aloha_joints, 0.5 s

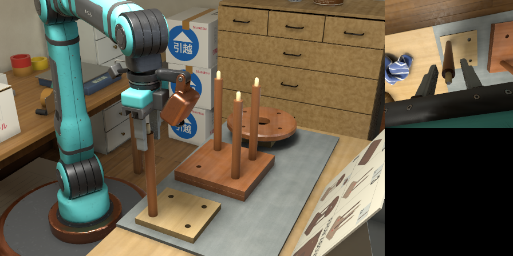R joints 20 -2 94 0 88 -34, 603 -199 220, 0 0 -100, -23 97 0, 44. Camera 1195 -793 659, -56 70 -45, 78 62 -1
[0.353, -0.034, 1.641, 0.001, 1.533, -0.585, 0.40]

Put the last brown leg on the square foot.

[0.353, -0.034, 1.638, 0.002, 1.536, -0.585, 0.00]
